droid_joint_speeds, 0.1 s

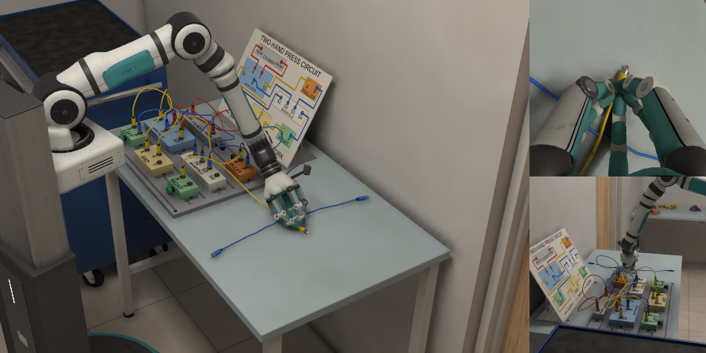R joints 21 65 93 -82 43 -104, 537 -365 18, -6 -71 -71, -93 30 -22, 7, tips 0 -12 147, 11 -4 147, 8 9 147, -5 10 146, -10 -5 146. Torso joints 793. Base. Camera -770 -1561 1346, 58 59 -55, 71 -70 0

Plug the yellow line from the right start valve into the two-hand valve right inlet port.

[0.00, -0.31, 0.21, 0.11, 0.02, -0.15, 1.00, 0.000, -0.026, 0.017, 0.030, -0.011, 0.021, 0.019, 0.026, 0.020, -0.020, 0.027, 0.024, -0.026, -0.010, 0.023, 0.001, 0.000, 0.000, 0.00]
